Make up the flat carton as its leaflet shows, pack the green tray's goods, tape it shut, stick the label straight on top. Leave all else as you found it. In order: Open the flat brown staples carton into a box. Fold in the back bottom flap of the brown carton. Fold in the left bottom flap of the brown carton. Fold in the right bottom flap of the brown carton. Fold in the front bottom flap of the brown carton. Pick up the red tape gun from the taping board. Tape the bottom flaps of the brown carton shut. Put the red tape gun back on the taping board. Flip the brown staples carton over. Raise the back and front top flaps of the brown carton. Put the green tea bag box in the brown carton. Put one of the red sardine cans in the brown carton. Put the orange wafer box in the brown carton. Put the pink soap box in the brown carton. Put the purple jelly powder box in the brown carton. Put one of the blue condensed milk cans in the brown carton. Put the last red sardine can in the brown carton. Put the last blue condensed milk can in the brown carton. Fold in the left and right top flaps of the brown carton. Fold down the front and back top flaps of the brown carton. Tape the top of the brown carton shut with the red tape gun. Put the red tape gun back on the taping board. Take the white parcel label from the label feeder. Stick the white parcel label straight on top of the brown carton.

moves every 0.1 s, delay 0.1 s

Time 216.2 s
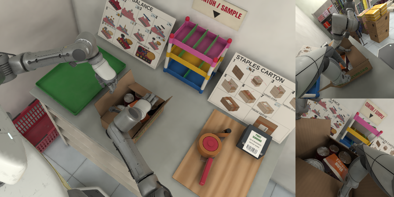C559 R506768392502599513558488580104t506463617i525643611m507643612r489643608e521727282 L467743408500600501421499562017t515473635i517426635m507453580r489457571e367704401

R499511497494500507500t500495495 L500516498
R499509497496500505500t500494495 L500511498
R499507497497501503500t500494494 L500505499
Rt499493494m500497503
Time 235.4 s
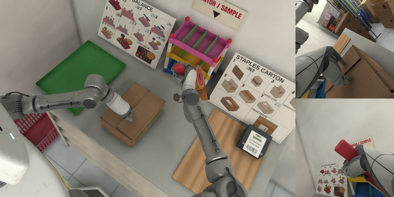C559 R536712422443535575559454566000t523566612i522541577m506536575r490533572e562687284 L489764386526595520422508561025t514477633i516419635m507453578r489456570e375729373

R474490539510521524500
R473490538509522523500i502510480
R475491535508521521500t504515486
R480493526507516517500
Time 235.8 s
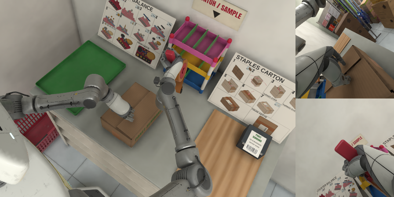C559 R526705442464502593590475535000t523566612i522541577m506536575r490533572e534706303 L489764386526595520422508561024t514476633i516418635m507453578r489456570e375729373

R487496516505511511500t504515487i502511481
R494498506
R498499500500503501500t503514488
Ri502512481
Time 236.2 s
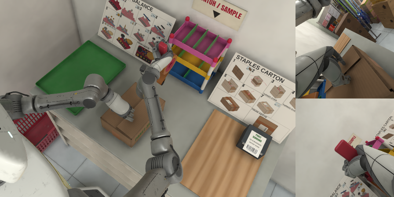C559 R522704449477491597597487522000t523566611i522541577m506536575r490533572e524709308 L489764386526595520422509562024t514475633i516417636m507453579r489456570e375729374

R500499499t503514489m501511491
Rt503513489
R500499499500500499500
Rt503513489m502511491
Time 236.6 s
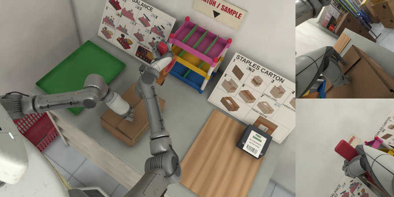C559 R523704448478491597597487521000t523566612i522541577m506536575r490533572e523710309 L489764386526595520422509561024t514476633i516418635m507453579r489456570e375728374

Rr501512480
Rt503513490
R499501499
R499510499
R500521499499500500500t503512490r501512481
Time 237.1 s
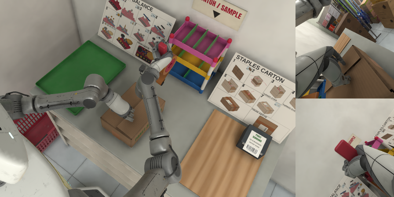C559 R523704448478491597597487521000t523565612i522541577m506536575r490533572e523710309 L489764386526595520422509562024t514476633i516418635m507453579r489456570e375729374

R500530498t503512491
R499533498498500500500m502512492
R497528496497500501500
R497519494496500502500t503512491
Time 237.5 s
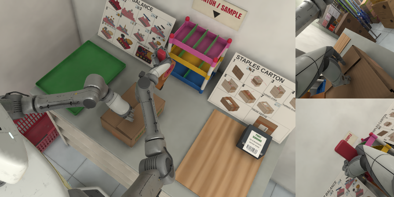C559 R522716448478492597597488521000t523565612i522541577m506537575r490533572e518713308 L489764386526595520422509562024t514476633i516418635m507453579r489456570e375729374

R496509492494500503500
R495503491493500504500
R495501491493500504500t503512492
R494501492494500504500m501511492
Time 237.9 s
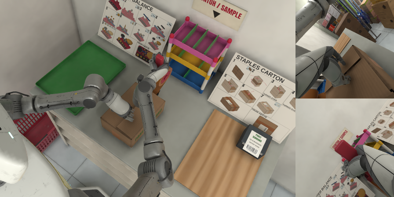C559 R521722446478498598597495522000t523565612i522541577m506537575r490533572e518715306 L489764386526595520422509562024t514476633i516418635m507453579r489456570e375728374

R495500493495500503500
R496497494496499502500r501512480
R497489495
R497482496497501501500
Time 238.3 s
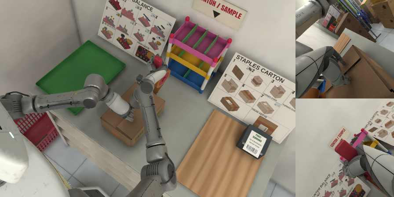C559 R519722444477501597597499523000t523565613i522541577m506537575r490534573e520716303 L489764386526595520422509561024t514476633i516418635m507453579r489456570e375729374

R497478497497501501500
R497478497498501500500
R496479496501501499500m502511491
R492482493503501498500
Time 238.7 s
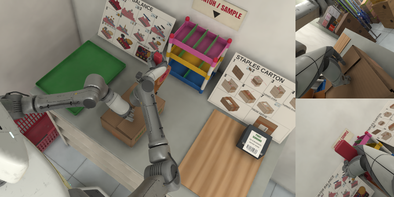C559 R518715443477499597597496523000t523565613i522541577m506537575r490533573e523714303 L489764386526595520422509561024t514476633i516418635m507453579r489456570e374729373

R487486487504501497500r501512479
R483489481505501496500
R482494476505501496500m501511491r501512479
R481497474504501497500
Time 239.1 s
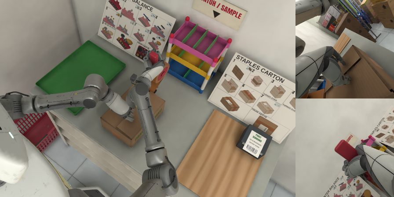C559 R513708438477493597597488522000t523565613i522541577m506537575r490533573e521718300 L489764386526595520422509561024t514476633i516418635m507453579r489456570e375729374

R481499474
R481501475499501502500i502512480 L498504500498500500500t499506501
R483502475 L496502502492501496500t499505501i500501500m500500502r500500501
R485502477499501502500 L494500504486502491500t499507501i500499500
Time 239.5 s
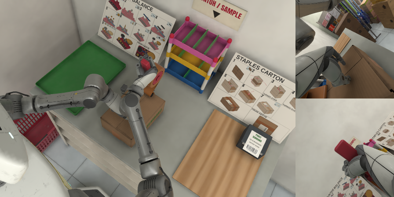C559 R505707428476488596596481521000t523565613i522541577m506537575r490533572e518724292 L489764386526595519422509561025t514476633i516417636m507453579r489456570e375728374

R487503481500500501500 L491498507479502487500t499508501
R489502485501500501500 L488495510474503484500t499509501e486493507
R491502487 L484494513473504482500t498511501e492496504
R492502488501500501500 L482492515473505481500e501500501
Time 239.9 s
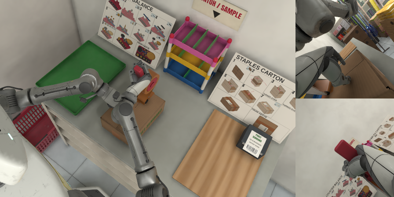C559 R499707420477489597596481521000t523565614i522541577m506537575r490533572e516728286 L487762388541591492428538558026t514477634i516416636m507453580r489456571e369725377

R494502489 L480493517475506481500t499510500
R494502489 L481495516477507482500
R494502488501500501500 L484499514482506485500
R491502485502500500500r500512480 L488503510488504490500t500502500
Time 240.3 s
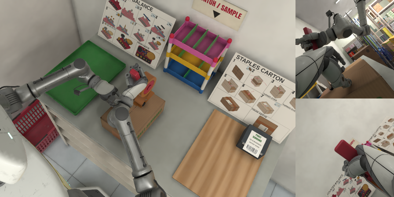C559 R495707416477489597596481521000t523565614i522541577m506537575r490533572e515730282 L479758394561565455449576540035t513486634i516416636m507453580r489456571e373726378

R485503477504500499500 L493506504494503495500t500501500
R478503468505500499500 L496507500
R473504461506500498500e484514472 Lt499504500
R471505458506500498500e484513470
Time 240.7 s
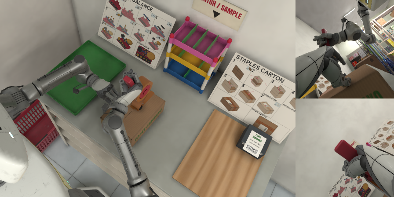C559 R489707408476486596595477520000t523565614i522541577m506537575r490533572e511733276 L477759397564556448456583535030t514481634i516416636m507453580r489456571e376726378

R471505458506500498500r501512480e483512470 L500503498t499507501
R471505459506500498500e483510471 Lt499508501
R471505459507500498500e484508472 Lt499509501
R471504459507500498500m502511492
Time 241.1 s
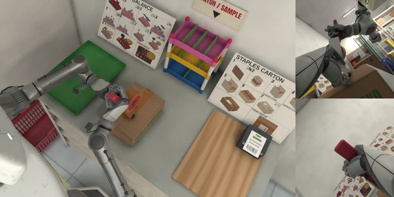C559 R476707391475480595594469518000t523565614i522541577m506537575r490533572e505738263 L477760396563557448456582536028t514479634i516416636m507453580r489456571e376726378

R471504458506499498500i501513480 Lt498510501
R470505458507499497500 Lt498511501
R471508458510500496500e494502481
R471511459512500494500e498501488 Lt498512500
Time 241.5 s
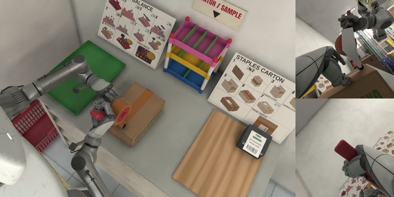C559 R462708374474474593591462515000t523565614i521541577m506537575r490533572e499740251 L477760396563557448455582535028t514479634i516416636m507453580r489456571e377726379

R472515460514499492500i502512480e501500494 Lt498512500
R473519462516499490500 Lt498513500
R476521464518499489500
R478521467518499488500 Lt498514500
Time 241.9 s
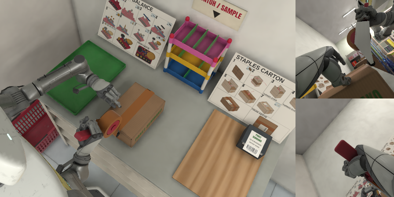C559 R449715355469459586584446505000t523565614i521541577m506537575r490532571e498740247 L477759396563557448455582535029t514479634i516416636m507453580r489456571e377726379

R481518473515498489500i503512480 Lt498514500
R486513480511498492500 Lt498515500
R492506489507499495500
R497501496r501513481 Lt498516500
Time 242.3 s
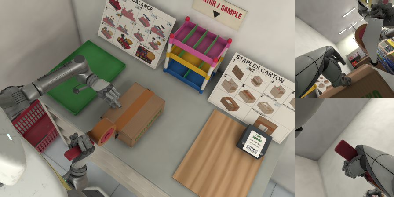C559 R441722345463449578577436495000t523565614i522541577m506537575r490532571e497741250 L477759396563557448455582535029t514480634i516416636m507453580r489456571e377726379

hold
Rr501513482
Rm501512492 L500501498500499501500t497517500
L501492497503498503500
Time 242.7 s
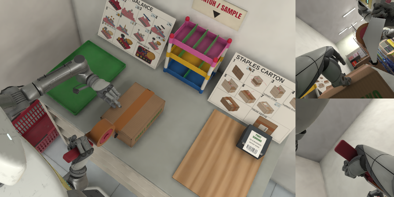C559 R441722345462448577576436495000t523565614i522541577m506537575r491532571e497741250 L477759396563557448455582535029t514480634i516416636m507453580r489456571e376726378

L502485496505498504500t497516499
L505486495
Ri502512480 L512491493t500498500
Rt503513490 L524495488t502489501
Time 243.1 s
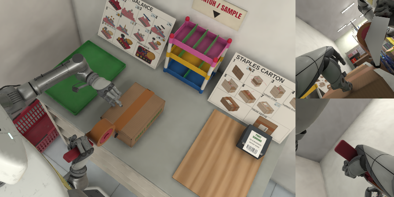C559 R441722345462448577576436495000t523565614i522541577m506537575r491532571e497741250 L478755395562562452451579538045t511496633i516416636m507453580r489456571e373726378

L532498484t502487501
L531501484e519503500
L524504487
Rr500513483 L512509492
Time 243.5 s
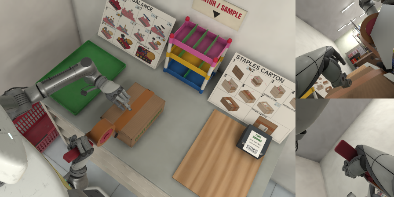C559 R441722345462448577576436495000t523565614i522541577m506537575r491532571e497741250 L491755389562562451451579538032t513483634i516416636m507453580r489456571e381727377

L503513497
L499514499
L500511498
L500507498
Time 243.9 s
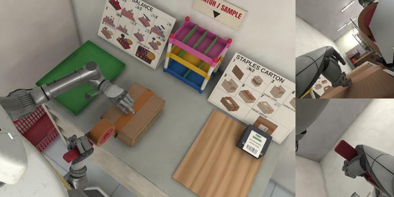C559 R441722345462448577576436495000t523565614i522541577m506537575r490533572e497741250 L493759388562561451452579537029t514480634i516416636m507453580r489456571e383728376

hold
Lt499508500
Lt498510501
Lt498512501
Lt498513501
R500500499 Lt498514501
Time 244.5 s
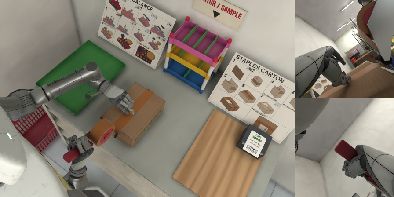C559 R441722345462448577576436495000t523565614i522541577m506537575r490533572e497741250 L493761388562562452451579538025t514476633i516416636m507453580r489456571e384728376

R500503499501500498500 Lt498515501
R500506499502500498500 L500503497t497516501
R500509499503500497500e502499510 Lt497517500
R501508500503500497500 L499503497t497518500
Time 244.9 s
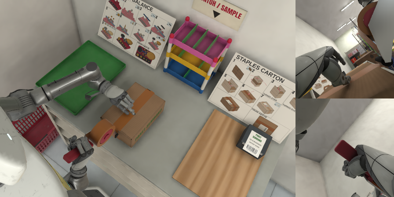C559 R441724345461448576576435494000t523565614i522541577m506537575r490533572e496741252 L493760388562562452451579538026t514477634i516416636m507453580r489456571e384728376

R503503503 Lt497519500
R505498506m502512493 L499504497t497520500
R505494507 Lt497520500
R505493506 Lt497521500
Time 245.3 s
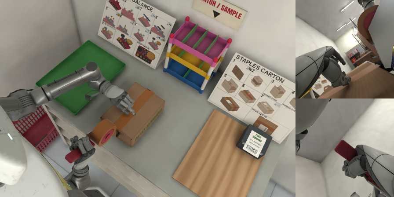C559 R442726346461447575575434493000t523565614i522541577m506537575r490533571e497740254 L493760388562562452452579538027t514478633i516416636m507453580r489456571e384728376

R505497505t501504494i502512480 Lt497521500
R504502504t500501496r500513484 Lt497521500
R504507504501500498500t500500496m501512493 Lt497522500
R504510505501500499500
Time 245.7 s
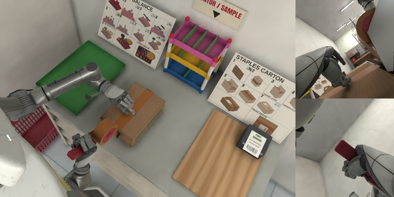C559 R444726348462448577576435494000t523563612i521540576m506537575r490532571e497740254 L493760388562562452452579538029t514480633i516416636m507453580r489456571e384728376

R505510506501499499500t501503496m501512493
R506506508500499499500t501503497
R507501510498499500500t501502498
R508495511497499501500t501503496
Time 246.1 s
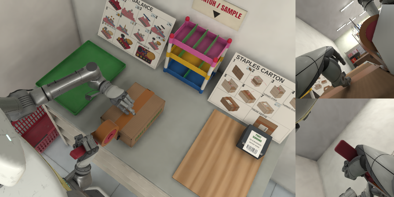C559 R445730350464450579578438496000t523562610i521540576m506537574r490532571e496741254 L493760388562562452452579538029t514480633i516416636m507453580r489456571e384728376

R512490515495499503500t501502498
R515486519493500504500t501504498m501512493r500514485e511498502
R516484521492500505500t500502500
R515484520493499505500t501504498 Lt497521500
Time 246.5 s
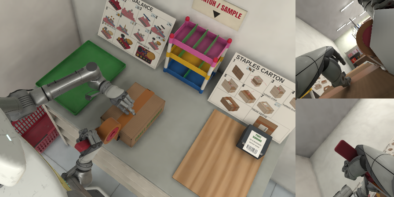C559 R450727357468457584584445503000t523562610i521540576m506536574r490532571e497740252 L493760388562562452452579538029t514480633i516416636m507453580r489456571e384728376

R510488512496499502500t501502498 Lt497521499
R502491501t501504498
R493493486504500496500t500502499i502512481
R486495475506500494500t501504498r500514486 Lt497520500
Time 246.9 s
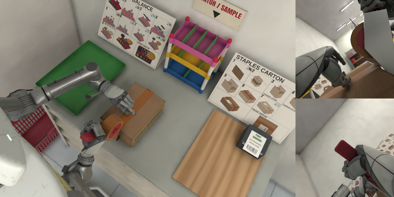C559 R454723361471463588588453509000t523562610i521540576m506536574r490532571e498740249 L493760388562562452452579538029t514480633i516416636m507453580r489456571e384728376

R485497474507500494500 Lt497520500
R488498480t501504496m501512493 Lt497519500
R493498489503499497500t501504497
Lt497518499
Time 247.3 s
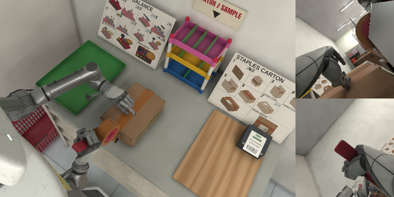C559 R448722352469460586585448506000t523562611i521540576m506537575r490533572e497741245 L493760388562562452452579538029t514479633i516416636m507453580r489456571e384728376

Rt500502500r500513485 Lt497517499
R500498500501500499500t501504498 Lt497516500
Rt501504496r501513484 Lt498515500
R500499499t501504497
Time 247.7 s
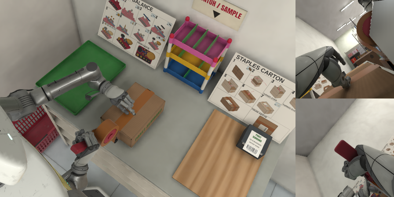C559 R447722351469459585585447506000t523562611i521540576m506537575r490533572e497740245 L493760388562562452451579538028t514479632i516416636m507453580r489456571e384728376

Rt501504496
Rt500502500i503512481
Rt501504498
Rt500503500
Rt501504496
Rt501504497
Rt501504496
Rt501504498i502512481r500512484
Rt501504496
Rt501504498
Rt501504496
Rt501504498
Rr500512483
hold
hold
Rt501504496r501513484
Rt501504497
Rt501504496
Rt501504498m502512493
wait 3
Rt501504496
Rt501504497
Rt501504496
hold
Rt501504498
Rt501504498
Rt501503500
Rt501504498i502511481
Rt501504496
Rt501504497
Rt501504496
Rt501504498
Rt501504496 Lt497519500i500501500
R504496496m501512494e509499500 L498500498t498509502i500504500
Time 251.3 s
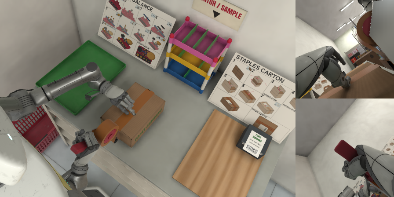C559 R448722351469459585585447506000t523562611i521540576m506537575r490533571e497740245 L493760388562562452451579538028t514479631i516416636m507453580r489456571e384728376

R512492490t501504498 L498493499500500501500t499503503i500505500
R524486481501501499500t501503500 L497486505502500503500t500499503i500506500
R536480471502502499500t501504498 L496480511504500505500t501496501i500506500
R543478466502502498500t501504496e538483467 L494482518506500509500t501494500i500505500
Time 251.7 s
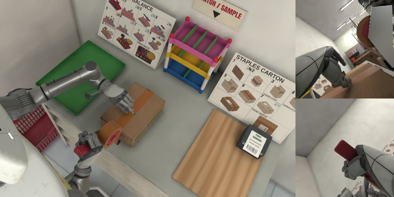C559 R455718346469459586585447505000t522562612i521540576m506537575r490533571e506738237 L492757390560565453449576540028t513481634i516422636m507453580r489456571e381726379

R545479466502503498500t501504497m501512493e540480468 L493489525509500512500
R545485472501502495500t501504496e542476472 L493493530510500513500t501496500
R544494479500499490500e546472478 L492495531510500514500t501496500
R542503487499496484500t501504498e552467486 L492495531511499514500t500499500i500501500
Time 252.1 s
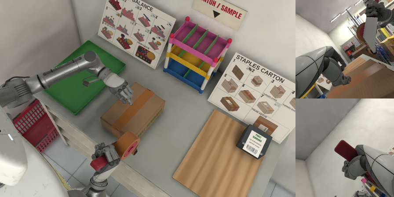C559 R473711332469460586582443503000t523562611i521540576m506537575r490533571e523728223 L489753402548580463437560549020t514476634i517426636m507453580r489456571e379718390

R540512495498493479500t501504498 L493495530511499514500t500495499i500506499m500500499r500500499
R540517499497491476500t501504496 L493495530511500514500t500499500i499500500m500501500r500501500
R540518500496489474500t501504496 L492495530510500515500t500498500
R539518500495488474500t501504498 L492495530510500515500i500497500
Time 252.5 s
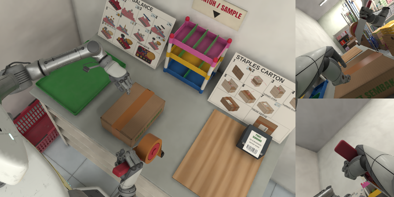C559 R488716330452474584564425513000t523562611i521540576m506537575r490533571e540715221 L486752414532591475428541556015t515472634i516429635m507453580r489456571e380711398

R539518501495487473500t501504498r500513483 L491495530511500514500
R538518501495486473500t501503500 L492496529511500514500
R538517501495486473500t501504496 L492496529511500514500
R537517502494485472500t501504497e529457520 L493497524509500511500m500499500
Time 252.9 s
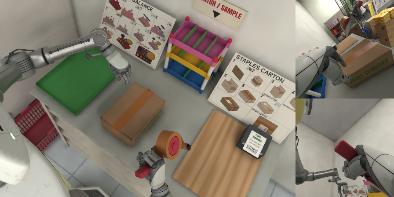C559 R504726329432503574529409530000t523562612i521540576m506537575r490533571e557697223 L483751428512599490422516560016t515472634i517426635m507453580r489457571e385701406

R537517502493485472500t501504496e527458524 L495497516506500508500
R538517502492485473500t501504498e522462525 L496498508503500505500
R539518502491485472500t501505496
R541519503490485472500t501504498 L498499500501500500500
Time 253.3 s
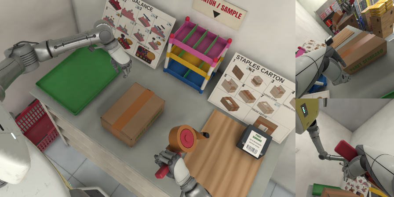C559 R521735329426538555486410542000t523562611i521540576m506537575r490533571e568680232 L481750436500600500421500561016t515472634i517426635m507453580r489457571e388696410

R543520503490486472500t501505496 L499499499
R546521503490487472500t501504498 L499499499
R548523503490487473500t501505496
R549525503490488473500t501504498i503511481r501513483
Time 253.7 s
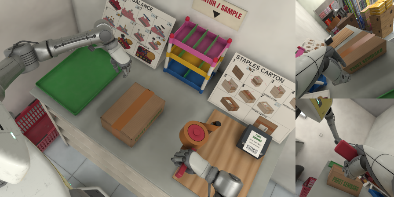C559 R540746329438572531446432549000t523562611i521540576m506537575r490533571e574669243 L481750436499600500421499561016t515472634i517426635m507453580r489457571e388696410

R550525503491489472500t501504496
R550525503492489472500t501504498
R549526503492489472500t501505496i502511481
R544529502493491475500e495501536
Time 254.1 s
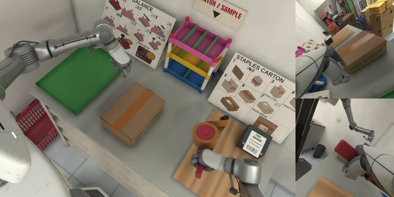C559 R564759328466593509418465546000t523562611i522540576m506537575r491533572e576664258 L481750436499600500421499561016t515472634i517426635m507453580r489457571e388696410

R537531502495492478500t501504498
R526534501497493484500t501505496r500512483
R515537501499495490500
R505536500501498494500t501504498
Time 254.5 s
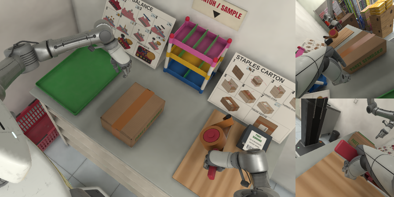C559 R583775328495600496407497536000t523562611i522540576m506537575r490533572e572671273 L481750437500600500421499561016t515472634i517426635m507453580r489457571e388696410

R498530499t501504498i501511481
R496520499
R496511500
R497503500t501505496i502511481
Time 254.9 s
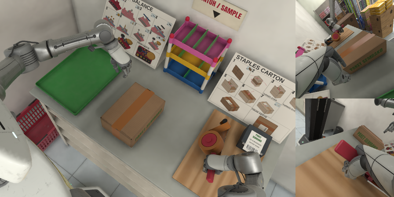C559 R584786328498600495407500536000t523562612i521540576m506537575r490533572e568680276 L481750436500600500421499561016t515472634i517426635m507453580r489457571e388696410

R498500499t501504497
Rt501505496
Rt501504498
Rt501505496
